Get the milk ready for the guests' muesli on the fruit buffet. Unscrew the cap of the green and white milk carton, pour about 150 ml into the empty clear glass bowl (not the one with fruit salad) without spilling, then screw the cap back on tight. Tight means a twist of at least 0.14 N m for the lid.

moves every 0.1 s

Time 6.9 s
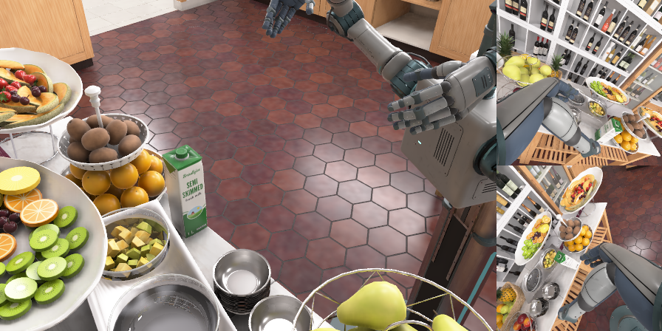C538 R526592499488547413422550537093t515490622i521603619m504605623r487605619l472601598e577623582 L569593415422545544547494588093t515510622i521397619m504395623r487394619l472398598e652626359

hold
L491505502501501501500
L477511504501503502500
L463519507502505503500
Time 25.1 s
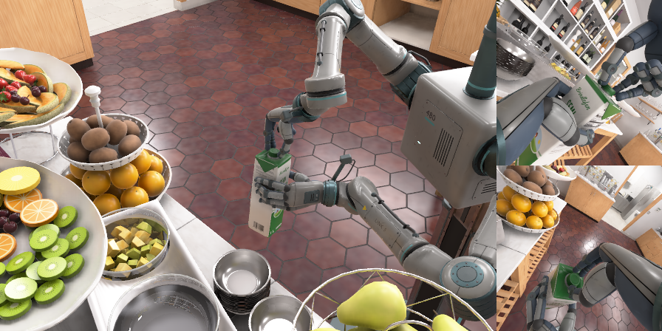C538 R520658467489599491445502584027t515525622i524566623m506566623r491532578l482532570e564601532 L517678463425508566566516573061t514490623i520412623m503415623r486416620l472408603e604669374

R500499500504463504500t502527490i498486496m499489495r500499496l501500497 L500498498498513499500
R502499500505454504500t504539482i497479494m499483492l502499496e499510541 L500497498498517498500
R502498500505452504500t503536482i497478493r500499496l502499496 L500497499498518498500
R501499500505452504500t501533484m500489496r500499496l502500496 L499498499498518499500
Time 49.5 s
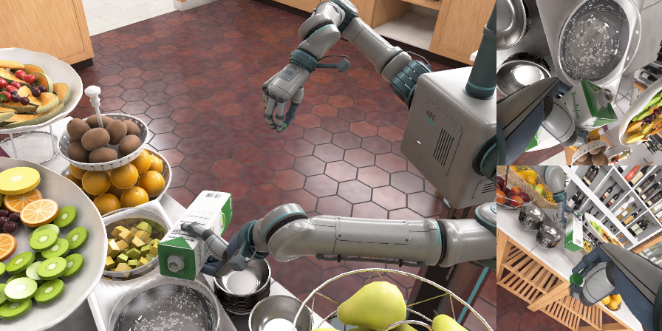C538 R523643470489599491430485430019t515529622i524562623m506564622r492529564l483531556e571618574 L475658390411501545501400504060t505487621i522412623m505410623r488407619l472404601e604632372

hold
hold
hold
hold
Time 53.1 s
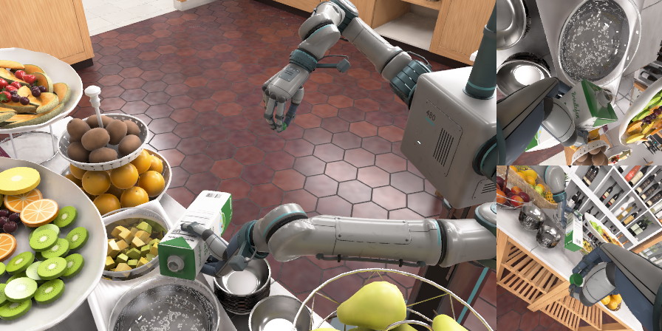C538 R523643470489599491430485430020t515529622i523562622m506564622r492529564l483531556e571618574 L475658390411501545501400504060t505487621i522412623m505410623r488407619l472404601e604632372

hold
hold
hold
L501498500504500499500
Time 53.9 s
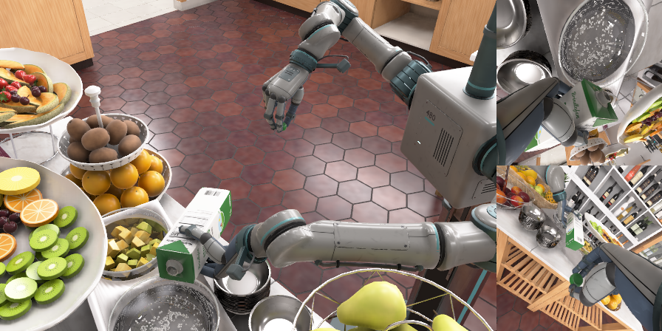C538 R523644470489599491430485430020t515529622i523562622m506564622r492529564l483531556e571618574 L474658388411499545499400497060t505487621i522412623m505410623r488407619l472404601e603634372

L501497499507500498500
L501498500506501498500
L501499500505500498500
hold
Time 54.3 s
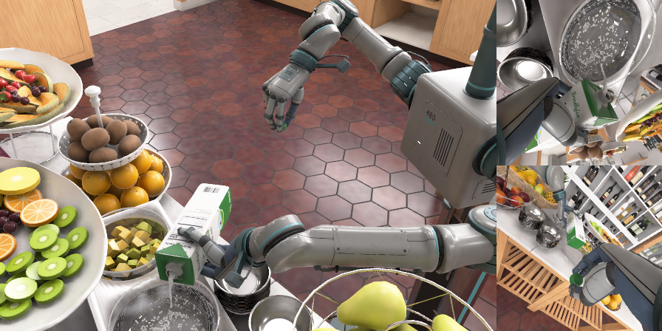C538 R523643470489599491430485430020t515529622i523562622m506564622r492529564l483531556e571618574 L474658388411498545497401490060t506487622i522412623m505410623r488407619l472404601e602635372

L501498501503500499500
hold
hold
hold
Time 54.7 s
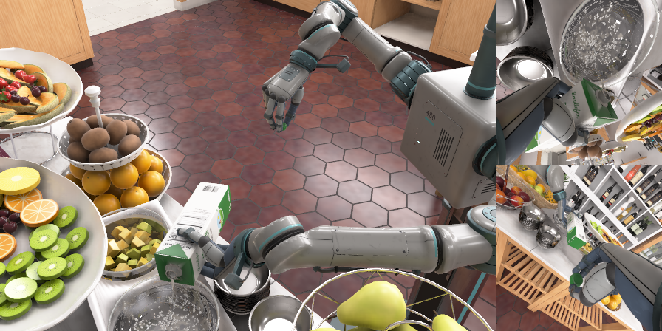C538 R523643470489599491430485430020t515529622i523562622m506564622r492529564l483531556e571618574 L474658388411498545496401489060t506487622i522412623m505410623r488407619l472404602e602635373

hold
hold
hold
hold
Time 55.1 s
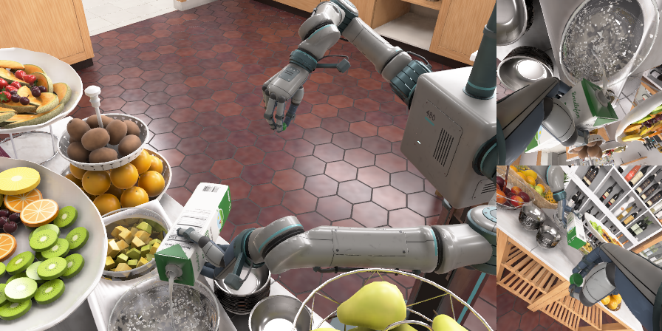C538 R523643470489599491430485430020t515529622i523562622m506564622r492529564l483531556e571618574 L474658388411498545496401489060t506487622i522412623m505410623r488407619l472404602e602635373

Ri498489497m500493497
hold
hold
Rt503517495 L502498501503500499500
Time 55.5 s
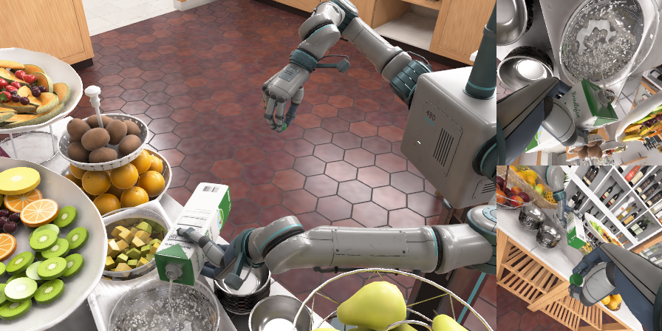C538 R523643470489599491430485430020t515529622i523562622m507564622r492529564l483531556e571618574 L474658388411498545496401489060t506487622i522412623m505410623r488407619l472404602e602635373

L502499501504500499500
L501499500505500499500
hold
hold
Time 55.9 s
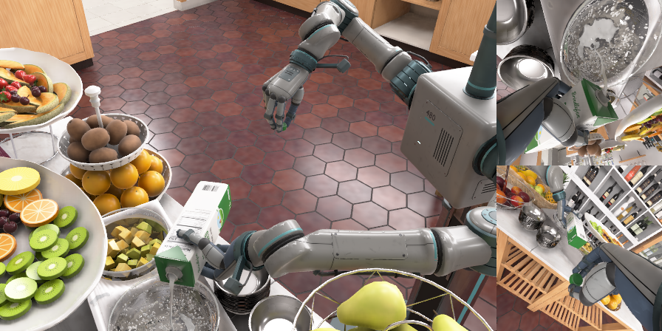C538 R523643470489599491430485430020t516529622i523562623m507564621r492529564l483531556e571618574 L474658388411497545496401485060t506487622i522412623m505410623r488407619l472404602e602636373

L502498501
hold
Rt502516494i499490497m499495498
hold
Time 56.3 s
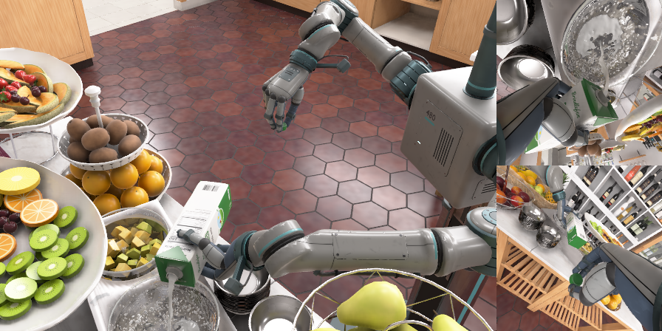C538 R523643470489599491430485430020t516529622i523562622m506564621r492529564l483531556e571618574 L474658388411497545496401485060t507487622i522412623m505410623r488407619l472404602e602636372

hold
Rt501517495i498489497m500493498
Rt501518494i498488497
Rt502519493m500492497
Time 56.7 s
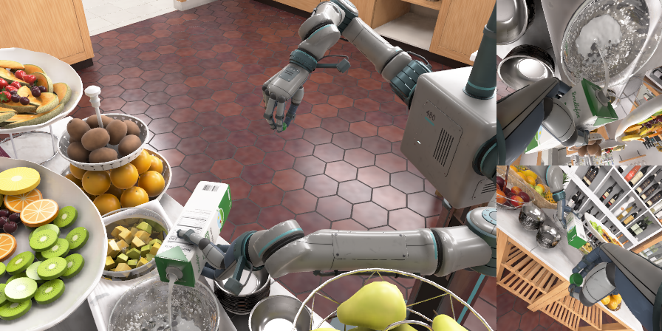C538 R523643470489599490430485430019t515529622i524562623m506564622r492529564l483531556e571618574 L474658388411497545496401485060t507487622i522412623m505410623r488407619l472404602e602636372

Rt502519494
Rt502517494i498489497m500493497
Rt502516495 L501498501503500499500
Ri498490497m500494498 L501498501504500499500
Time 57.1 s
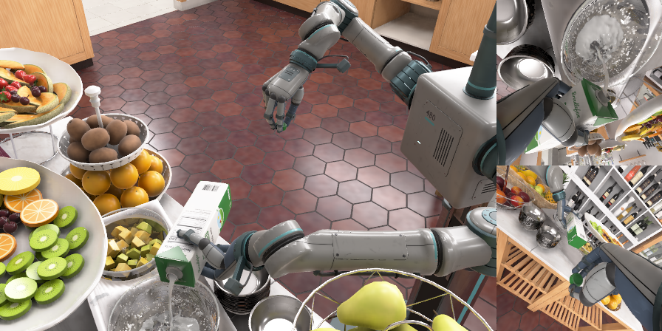C538 R523643470489599491430485430019t515529622i524562623m506564622r492529564l483531556e571618574 L474658388411497545495401484060t507487622i522412623m505411623r488407619l472404602e602636373

Rt502515495
hold
hold
hold
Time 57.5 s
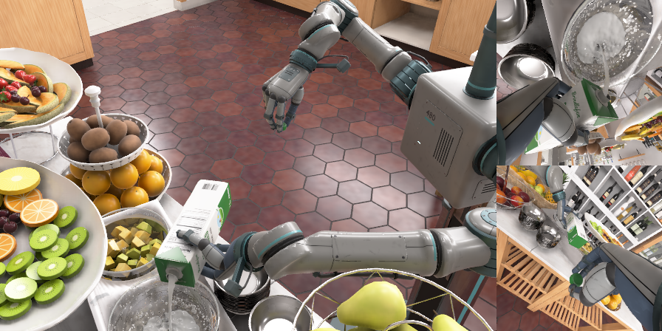C538 R523643470489599491430485430019t515529622i524562622m506564622r492529564l483531556e571618574 L474658388411497545495402483060t507487622i522412623m505411623r488408619l472405602e602637373

hold
hold
hold
hold
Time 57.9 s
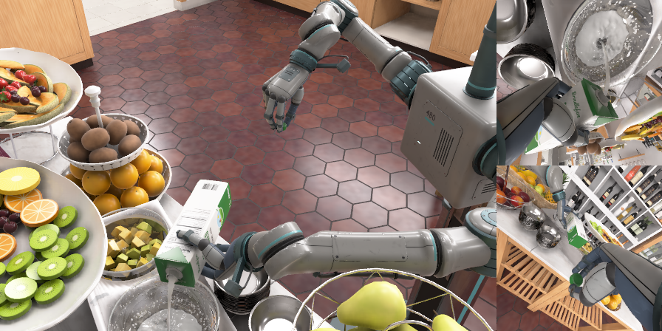C538 R523643470489599491430485430019t515529622i524562622m506564622r492529564l483531556e571618574 L474658388411497545495402483060t507487622i522412623m505411623r488408619l472405602e602637373

L501498501501500499500
hold
L502498501502500499500
hold
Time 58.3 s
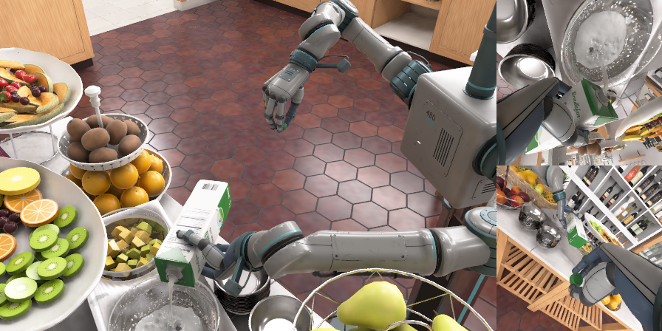C538 R523643470489599490430485430019t515529622i524562622m506564622r492529564l483531556e571618574 L474658388411497545494402483060t507487622i522412623m505411623r488408619l472405602e602637373

hold
hold
hold
hold
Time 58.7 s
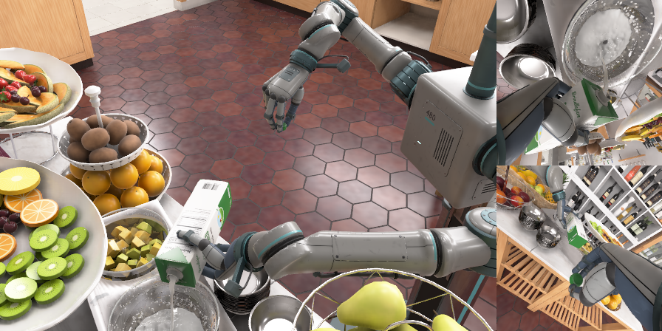C538 R523643470489599491430485430019t515529622i524562622m506564622r492529564l483531556e571618574 L474658388411497545494402483060t507487622i522412623m505411623r488408619l472405602e602637373

hold
hold
hold
hold
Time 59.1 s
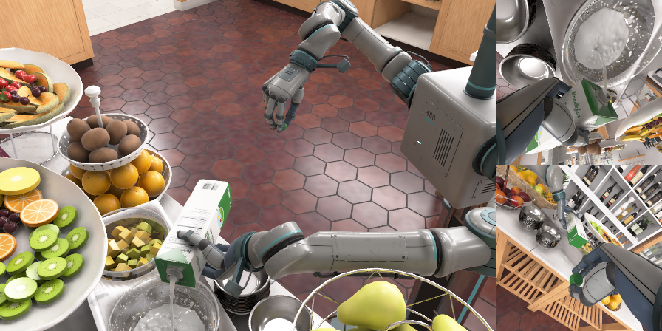C538 R523643470489599491430485430019t515529622i524562622m506564622r492529564l483531556e571618574 L474659388411497545494402483060t507487622i522412623m505411623r488408619l472405602e602637373

hold
hold
hold
hold
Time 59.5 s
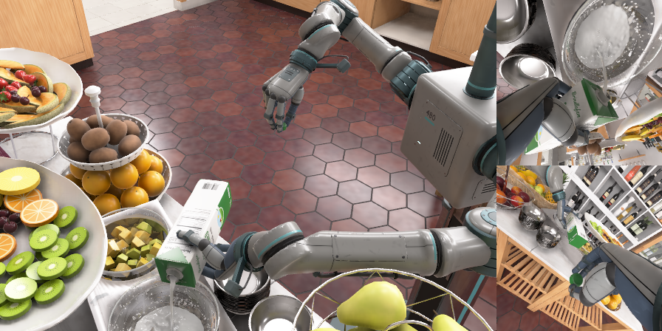C538 R523643470489599491430485430019t515529622i524562622m506564622r492529564l483531556e571618574 L474658388411497545494402483060t507487622i522412623m505411623r488408619l472405602e602637373

hold
hold
hold
L501498501502500500500
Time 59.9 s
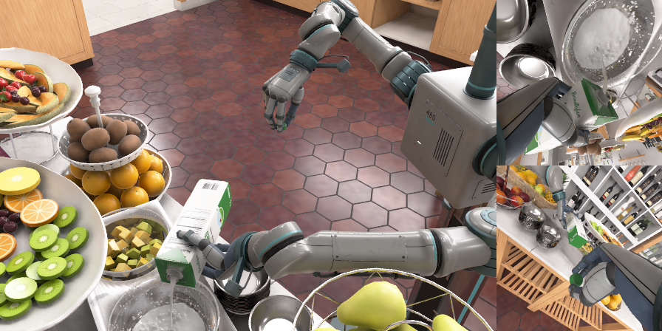C538 R523643470489599490430485430019t515529622i524562622m506564622r492529564l483531556e571618574 L474658388411497545494402483060t507487622i522412623m505411623r488408619l472405602e602637373

hold
L501498500
L501496500498500500500
L501494501494500501500
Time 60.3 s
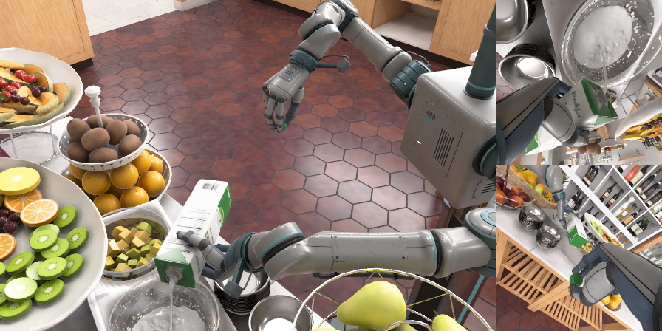C538 R523643470489599491430485430019t515529622i524562622m506564622r492529564l483531556e571618574 L474658388411497545495401484060t508487622i522412623m505411623r488408619l472405602e602637373

L501493501492500502500
L501493500493500503500
hold
L501497501500500500500
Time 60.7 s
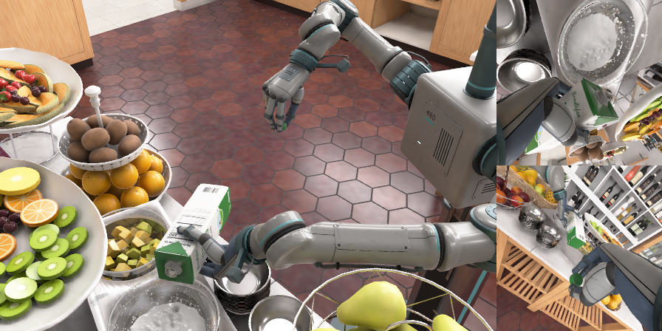C538 R523643471489599490430485430019t515529622i524562622m506564622r492529564l483531556e571618574 L474656388411499545499400495060t507487622i522412623m505411623r488408619l472405602e603634372

L501498501
hold
hold
hold
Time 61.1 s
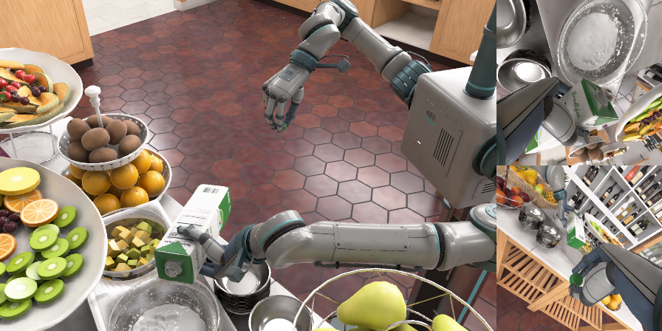C538 R523643470489599490430485430019t515529622i524562622m506564622r492529564l483531556e571618574 L474657388411499545499400495060t507487622i522412623m505411623r488408619l472405602e603634372

hold
hold
hold
hold
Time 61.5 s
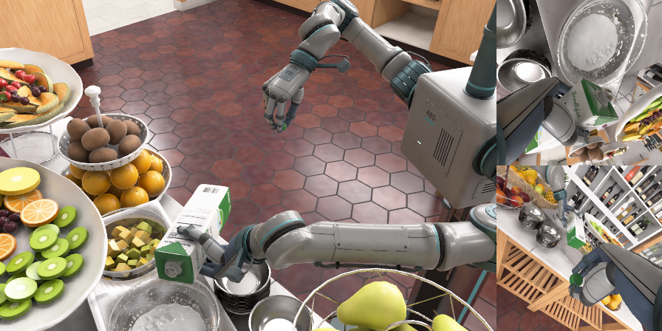C538 R523643470489599491430485430019t515529622i524562622m506564622r492529564l483531556e571618574 L474657388411499545499400495060t507487622i522412623m505411623r488408619l472405602e603634372

hold
hold
hold
hold
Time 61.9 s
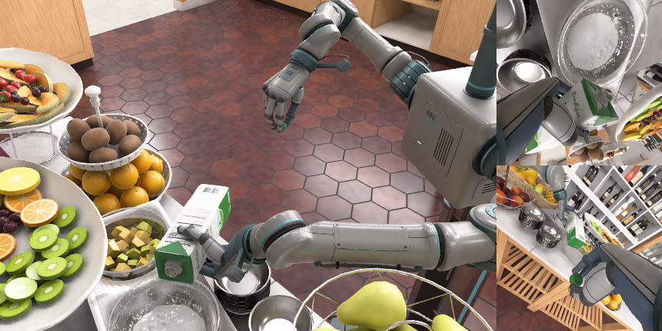C538 R523643470489599490430485430019t515529622i524562622m506564622r492529564l483531556e571618574 L474657388411499545499400495060t507487622i522412623m505411623r488408619l472405602e603634372

hold
hold
hold
hold
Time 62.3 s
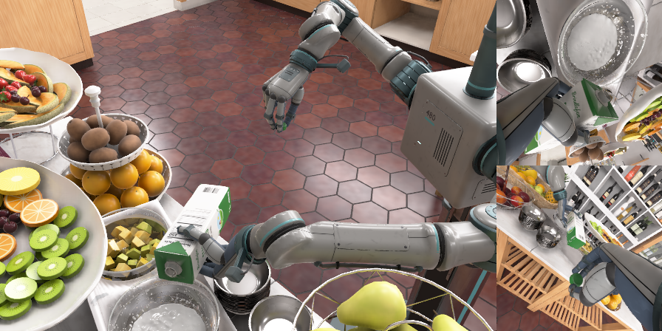C538 R523643470489599490430485430019t515529622i524562622m506564622r492529564l483531556e571618574 L474657388411499545499400495060t507487622i522412623m505411623r488408619l472405602e603634372

hold
hold
hold
hold
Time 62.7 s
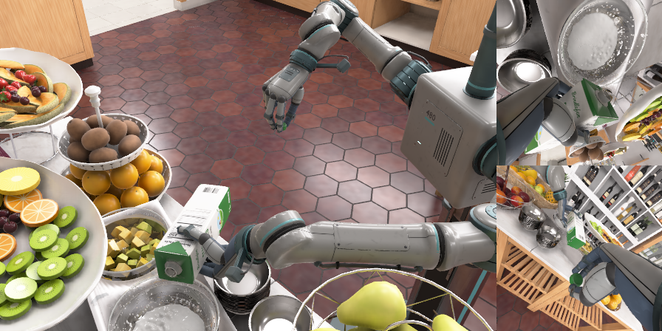C538 R523643470489599490430485430019t515529622i524562622m506564622r492529564l483531556e571618574 L474657388411499545499400495060t507487622i522412623m505411623r488408619l472405602e603634372

hold
hold
hold
Rt503516495m500493497
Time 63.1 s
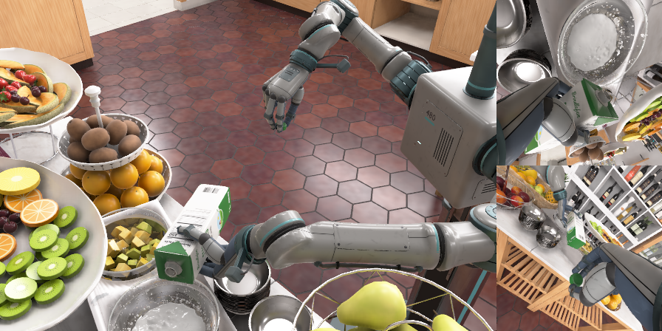C538 R523643470489599491430485430019t515529622i524562622m506564622r492529564l483531556e571618574 L474657388411499545499400495060t507487622i522412623m505411623r488408619l472405602e603634372

hold
hold
hold
hold
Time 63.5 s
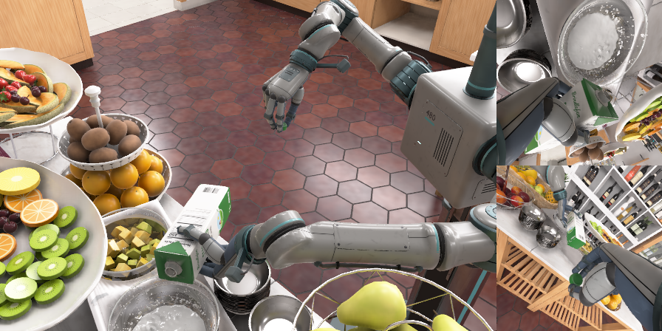C538 R523643470489599490430485430019t516529622i524562622m506563622r492529564l483531556e571618574 L474657388411499545499400495060t507487622i522412623m505411623r488408619l472405602e603634372

hold
hold
hold
hold
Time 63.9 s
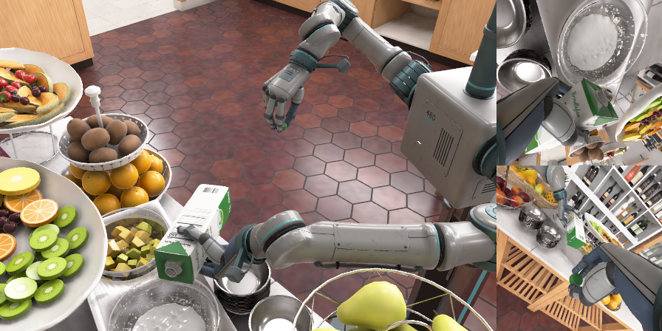C538 R523643470489599490430485430019t516529622i524562622m506563622r492529564l483531556e571618574 L474657388411499545499400495060t507487622i522412623m505411623r488408619l472405602e603634372

hold
hold
hold
hold
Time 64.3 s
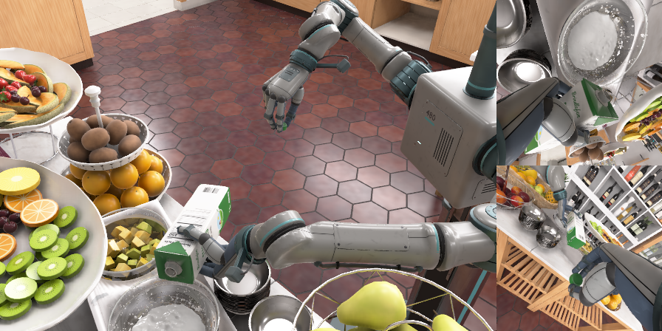C538 R523643470489599490430485430019t516529622i524562622m506563622r492529564l483531556e571618574 L474657388411499545499400495060t507487622i522412623m505411623r488408619l472405602e603634372

hold
hold
hold
hold
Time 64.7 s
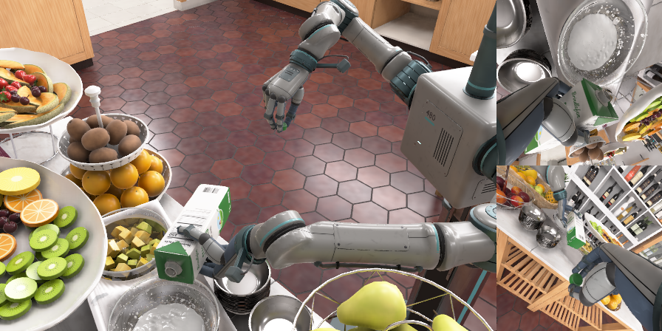C538 R523643470489599491430485430019t516529622i524562622m506563622r492529564l483531556e571618574 L474657388411499545499400495060t507487622i522412623m505411623r488408619l472405602e603634372

hold
hold
Rt501516495i498489497
hold
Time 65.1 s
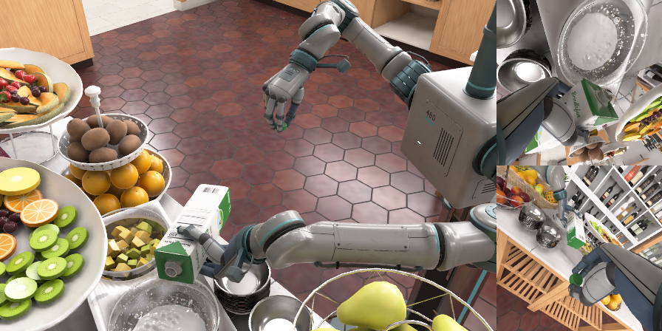C538 R523643470489599490430485430019t516529622i524562622m506563622r492529564l483531556e571618574 L474657388411499545499400495060t507487622i522412623m505411623r488408619l472405602e603634372

hold
hold
hold
hold
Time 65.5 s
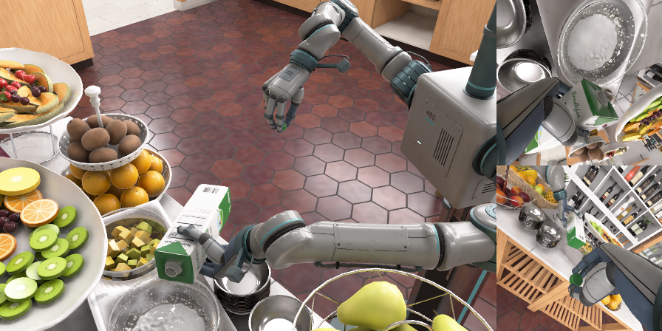C538 R523643470489599490430485430019t515529622i524562622m506563622r492529564l483531556e571618574 L474657388411499545499400495060t507487622i522412623m505411623r488408619l472405602e603634372

hold
hold
hold
hold
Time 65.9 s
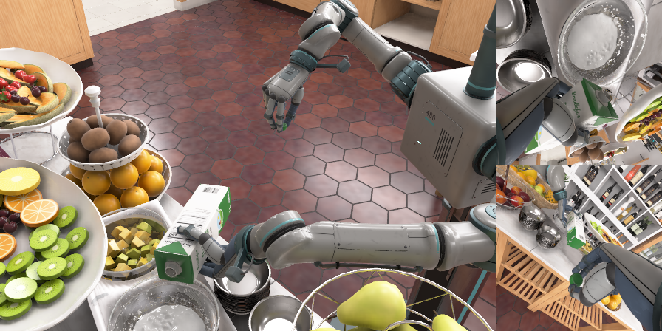C538 R523643470489599490430485430019t515529622i524562622m506563622r492529564l483531556e571618574 L474657388411499545499400495060t507487622i522412623m505411623r488408619l472405602e603634372

hold
hold
hold
hold
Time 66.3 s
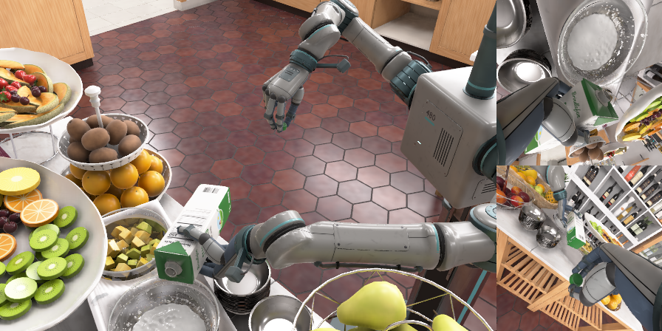C538 R523643470489599490430485430019t515529622i524562622m506563622r492529564l483531556e571618574 L474657388411499545499400495060t507487622i522412623m505411623r488408619l472405602e603634372

hold
hold
hold
L502494500496500501500
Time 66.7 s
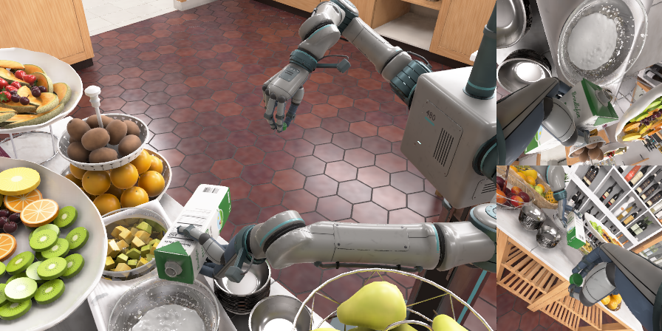C538 R523643470489599490430485430019t515529622i524562622m506563622r492529564l483531556e571618574 L474657388411499545499400495060t507487622i522412623m505411623r488408619l472405602e603634372

L501489500491500503500
L501483499488500504500
L501479499485500504500
L500475497484500505500
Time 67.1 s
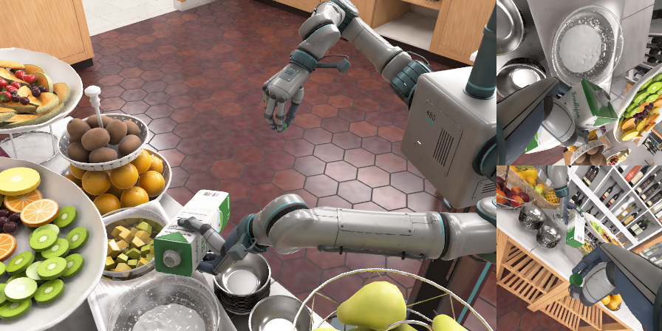C538 R523643470489599491430485430019t515529622i524562622m506563622r492529564l483531556e571618574 L474651387411503545504401515060t506487622i522412623m505411623r488408619l472405602e604629373

L500473497484500505500
L500470496484500505500
L501470499484500505500
L505472509483500505500
